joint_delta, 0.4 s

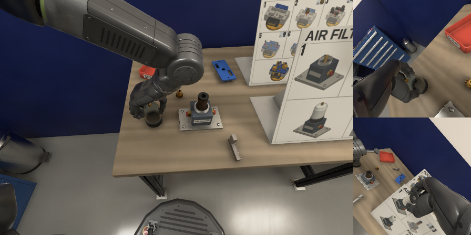R joints 121 53 -55 93 98 -104 18, 460 -261 1169, 0 0 -100, 87 50 0, 21, tips 15 29 124, 20 66 125, 4 64 125, -12 59 122, -28 61 109. L joints 138 14 -127 111 110 -93 165, 426 141 879, 0 0 -100, -6 -100 0, 44, tips 15 -18 124, 22 -76 125, 4 -78 126, -12 -69 121, -28 -72 109. Torso joints 174. Base. Head 9 45. Camera 158 11 1243, 56 11 -82, 15 -99 -3

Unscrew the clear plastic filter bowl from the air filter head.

R500499500498500500499485t503526490i499479492m500493497r500500500l500500500 L500500500500501500500499t500501500i500499500m500499500r500499500l500499500 B500500500
